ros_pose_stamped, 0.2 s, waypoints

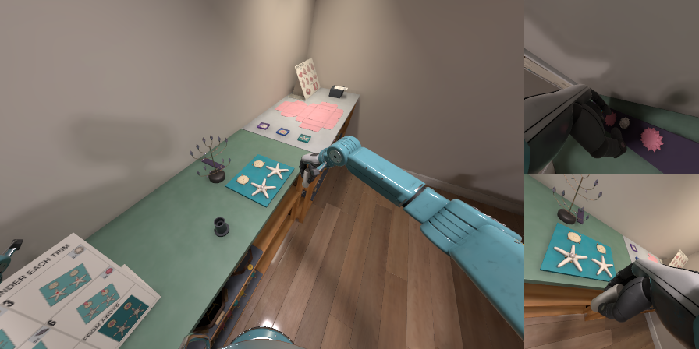R 621 -178 157, 0 -1 -100, 92 38 0, 21, tips 16 28 124, 21 64 126, 5 63 125. L 235 737 31, 1 0 -100, 44 -90 0, 18, tips 17 -24 107, 17 -69 108, 7 -44 74. Base. Head 0 44. Camera 131 0 646, 72 0 -70, 0 -100 0
right_pose: {position: {x: 0.6211, y: -0.1782, z: 0.1566}, orientation: {x: 0.555, y: 0.832, z: -0.004, w: 0.005}}
right_gripper: {position: 0.0206}
right_thumb: {thumb_x: 0.0156, thumb_y: 0.0278, thumb_z: 0.1244}
right_index: {index_x: 0.0215, index_y: 0.0640, index_z: 0.1260}
right_middle: {middle_x: 0.0046, middle_y: 0.0628, middle_z: 0.1246}
left_pose: {position: {x: 0.2351, y: 0.7372, z: 0.0306}, orientation: {x: -0.974, y: -0.225, z: -0.004, w: 0.001}}
left_gripper: {position: 0.0175}
left_thumb: {thumb_x: 0.0165, thumb_y: -0.0240, thumb_z: 0.1066}
left_index: {index_x: 0.0169, index_y: -0.0693, index_z: 0.1078}
left_middle: {middle_x: 0.0066, middle_y: -0.0438, middle_z: 0.0739}
base: {forward: 0.0000, left: 0.0000, turn_left: 0.000}
head: {pan: -0.002, tilt: 0.769}

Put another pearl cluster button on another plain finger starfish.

right_pose: {position: {x: 0.6211, y: -0.1782, z: 0.1567}, orientation: {x: 0.555, y: 0.832, z: -0.004, w: 0.005}}
right_gripper: {position: 0.0059}
right_thumb: {thumb_x: 0.0168, thumb_y: 0.0358, thumb_z: 0.1228}
right_index: {index_x: 0.0204, index_y: 0.0573, index_z: 0.1239}
right_middle: {middle_x: 0.0047, middle_y: 0.0614, middle_z: 0.1241}
left_pose: {position: {x: 0.2361, y: 0.7382, z: 0.0276}, orientation: {x: -0.974, y: -0.225, z: -0.003, w: 0.001}}
left_gripper: {position: 0.0177}
left_thumb: {thumb_x: 0.0167, thumb_y: -0.0239, thumb_z: 0.1063}
left_index: {index_x: 0.0170, index_y: -0.0699, index_z: 0.1080}
left_middle: {middle_x: 0.0066, middle_y: -0.0438, middle_z: 0.0740}
base: {forward: 0.0001, left: -0.0002, turn_left: 0.000}
head: {pan: -0.004, tilt: 0.770}
